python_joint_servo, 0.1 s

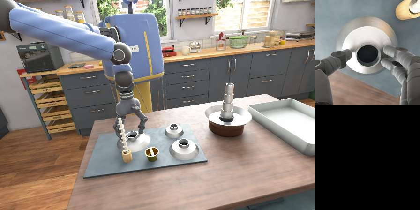R joints 113 48 -126 120 -67 -1 -118, 661 -308 833, 6 -3 -100, 10 -99 4, 63, tips 0 -43 176, 15 42 178, -15 42 178. Torso joints 625. Base. Camera 1309 -487 1275, -81 41 -42, 48 87 -8
arm.servo_j([1.968, 0.844, -2.207, 2.097, -1.166, -0.010, -2.059])
arm.gripper.move(0.063)
arm.move_thumb(0.000, -0.043, 0.176)
arm.move_index(0.015, 0.042, 0.178)
arm.move_middle(-0.015, 0.042, 0.178)
torso.move(0.625)
base.move(0.000, 0.000, 0.000)

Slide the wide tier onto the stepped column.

arm.gripper.move(0.053)
arm.move_thumb(0.000, -0.038, 0.176)
arm.move_index(0.015, 0.037, 0.178)
arm.move_middle(-0.015, 0.037, 0.178)
